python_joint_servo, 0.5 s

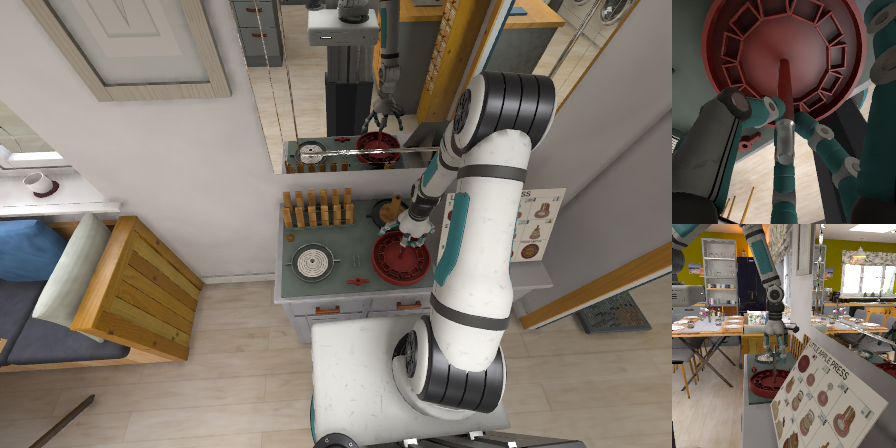R joints 15 43 117 0 21 170, 491 -115 164, -1 0 -100, -100 8 1, 10, tips 0 -12 145, 89 -29 145, 9 11 146, -7 11 145, -89 -29 145. Torso joints 929. Base. Camera 13 180 1017, 55 -5 -83, -9 -100 0
arm.servo_j([0.261, 0.748, 2.039, -0.004, 0.358, 2.962])
arm.gripper.move(0.010)
arm.move_thumb(0.000, -0.012, 0.145)
arm.move_index(0.089, -0.029, 0.145)
arm.move_middle(0.009, 0.011, 0.146)
arm.move_ring(-0.007, 0.011, 0.145)
arm.move_little(-0.089, -0.029, 0.145)
torso.move(0.929)
base.move(0.000, 0.000, 0.000)

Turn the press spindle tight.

arm.servo_j([0.262, 0.746, 2.042, -0.005, 0.352, 2.519])
arm.gripper.move(0.012)
arm.move_thumb(0.000, -0.013, 0.145)
arm.move_index(0.090, -0.029, 0.145)
arm.move_middle(0.010, 0.011, 0.146)
arm.move_ring(-0.008, 0.012, 0.145)
